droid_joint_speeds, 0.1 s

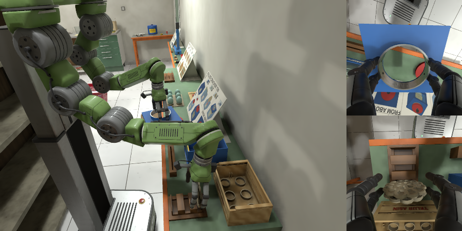R joints 11 10 35 51 45 -132 -61, 512 -294 82, -16 -2 -99, -13 99 0, 93, tips 18 -55 146, 18 54 147, -18 57 147, -18 -56 147. L joints -11 -43 59 96 120 148 63, 343 145 157, 0 0 -100, -38 92 0, 96, tips 18 55 147, 18 -57 148, -18 -57 148, -18 55 148. Torso joints 811. Base. Camera 504 -793 699, -9 86 -51, 100 6 -6

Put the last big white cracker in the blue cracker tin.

[-0.10, -0.28, 0.87, -0.16, 0.64, -0.85, 0.71, 0.26, 0.000, 0.000, 0.000, 0.000, 0.000, 0.000, 0.000, 0.000, 0.000, 0.000, 0.000, 0.000, 0.00, 0.00, 0.00, 0.00, 0.00, 0.00, 0.00, 0.36, 0.000, 0.000, 0.000, 0.000, 0.000, 0.000, 0.000, 0.000, 0.000, 0.000, 0.000, 0.000, 0.000, 0.000, 0.000, 0.00]
